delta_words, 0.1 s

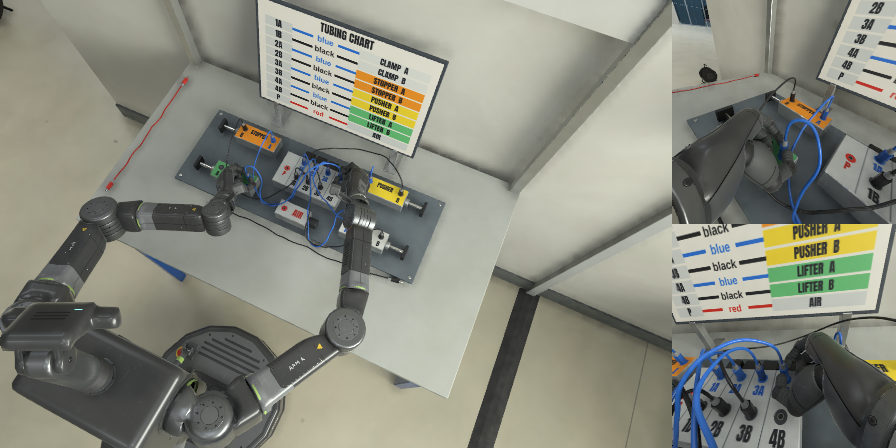R 13 1211 620, -54 69 49, 57 -13 81, 1, tips 20 35 107, 19 57 107, 7 46 63, -10 43 56, -22 42 51. L -253 1215 617, 55 69 47, 57 10 -81, 1, tips 21 -35 107, 19 -57 108, 7 -45 62, -10 -43 56, -22 -42 50. Base. Camera 2094, 0 93 36, 100 0 0

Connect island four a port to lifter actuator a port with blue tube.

R right 1 down 10 near 2 tipright 2 close 1t500519488i504482489m500500500r500501500l500500500 L left 1 down 11 near 1 tipaway 1 tipleft 2 close 1t499480488i504518489m500500500r500500500l500500500 B500500500
